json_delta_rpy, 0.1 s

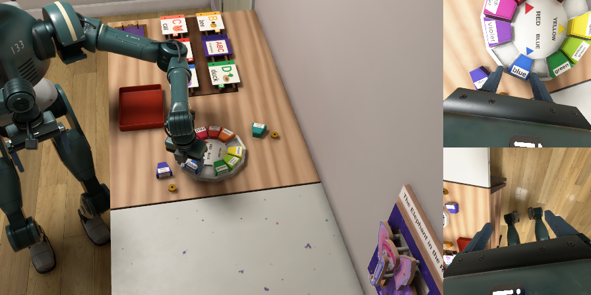R 417 2 227, 0 0 -100, 0 -100 0, 110. L 489 379 45, -12 15 -98, 83 56 -1, 58. Base. Camera 1372 -56 1173, -58 36 -73, 53 85 0

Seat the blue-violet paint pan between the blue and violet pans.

{"left": {"position": {"x": -5.5, "y": -7.9, "z": 4.2}, "rotation": {"roll": -1.3, "pitch": -0.7, "yaw": -6.6}}}
